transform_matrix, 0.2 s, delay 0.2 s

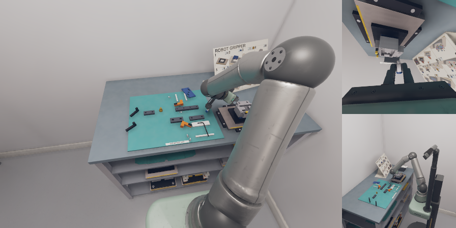R 521 -280 140, 21 -80 -56, 94 31 -11, 18. Base. Head -9 49. Camera 9 139 660, 65 -10 -75, -15 -99 0
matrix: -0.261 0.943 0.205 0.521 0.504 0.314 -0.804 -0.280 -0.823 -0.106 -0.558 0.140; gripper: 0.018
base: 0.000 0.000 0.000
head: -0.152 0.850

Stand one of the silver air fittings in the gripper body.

matrix: -0.088 0.964 0.252 0.533 0.251 0.266 -0.931 -0.320 -0.964 -0.019 -0.265 0.123; gripper: 0.000
head: -0.154 0.849
